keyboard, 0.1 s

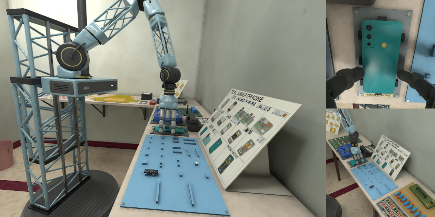R 40 283 809, 1 100 0, -4 0 -100, 63, tips 0 -44 167, 30 112 167, 0 43 169, -30 111 167. Camera 314, 1 22 97, 100 -6 0

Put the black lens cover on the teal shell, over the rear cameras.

> x1 thumb 0 0 1 index 0 2 -1 middle 0 -1 1 ring 0 1 -1
